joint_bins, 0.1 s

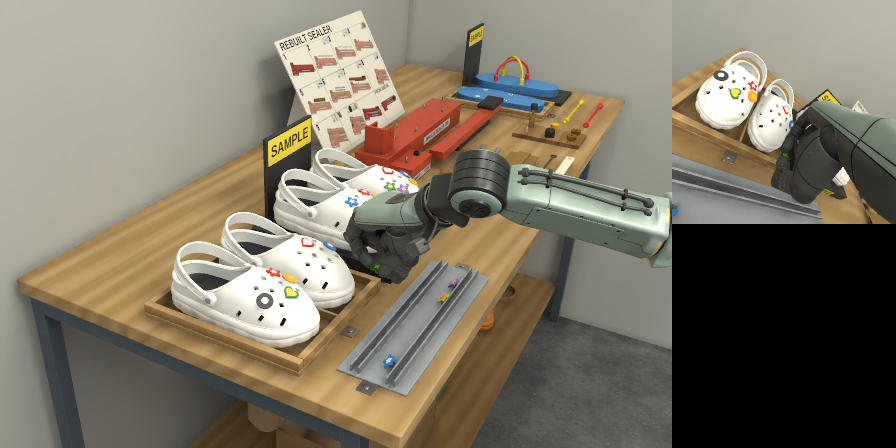R joints -29 2 100 -34 -66 37, 584 166 63, 18 -15 -97, 98 -9 19, 4, tips 22 38 128, 24 69 131, 8 53 81, -14 50 72. Torso joints 771. Base. Camera 76 963 644, 52 -71 -47, -80 -60 2

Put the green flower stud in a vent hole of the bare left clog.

123 140 111 113 124 144 0 128 129 128 128 128 128 128 128 128 128 128 128 128 128 128 128
